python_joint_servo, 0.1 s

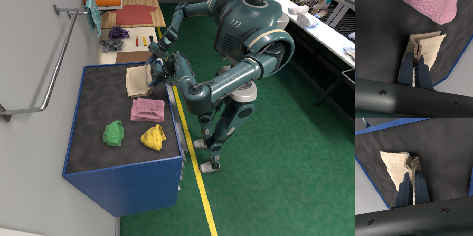R joints 54 54 -74 127 -151 73 164, 467 -174 1004, 64 10 -76, -77 1 -64, 6. L joints 78 24 -99 115 33 -81 8, 469 21 1009, 64 -10 -76, 77 1 64, 6. Torso joints 503. Base. Camera 494 732 1639, -15 -60 -79, -98 18 4
right.servo_j([0.937, 0.944, -1.291, 2.217, -2.644, 1.268, 2.857])
right.gripper.move(0.006)
left.servo_j([1.356, 0.424, -1.727, 2.016, 0.580, -1.409, 0.135])
left.gripper.move(0.006)
torso.move(0.503)
base.move(0.000, 0.000, 0.000)

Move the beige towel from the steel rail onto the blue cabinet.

right.servo_j([0.912, 0.950, -1.299, 2.230, -2.655, 1.269, 2.868])
right.gripper.move(0.005)
left.servo_j([1.335, 0.423, -1.736, 2.029, 0.569, -1.417, 0.150])
left.gripper.move(0.005)
